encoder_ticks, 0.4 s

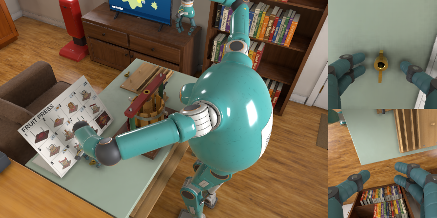R joints 97 98 -57 111 -64 107 -128, 359 -361 367, 0 1 -100, 99 -17 0, 38, tips 0 -28 145, 12 27 146, -12 26 146. L joints 74 72 -85 86 -87 65 29, 477 385 7, -3 -1 -100, 100 1 -3, 56, tips 0 38 145, 12 -35 147, -12 -35 147. Torso joints 474. Base. Camera -183 878 1129, 33 -62 -71, -88 -48 0
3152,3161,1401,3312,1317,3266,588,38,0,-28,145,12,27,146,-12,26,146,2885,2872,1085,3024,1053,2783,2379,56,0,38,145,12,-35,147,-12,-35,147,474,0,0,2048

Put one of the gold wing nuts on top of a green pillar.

3152,3161,1401,3312,1317,3267,588,38,0,-29,145,12,27,146,-12,26,146,2885,2872,1084,3023,1054,2784,2378,40,0,30,146,12,-26,147,-12,-27,147,474,0,0,2048
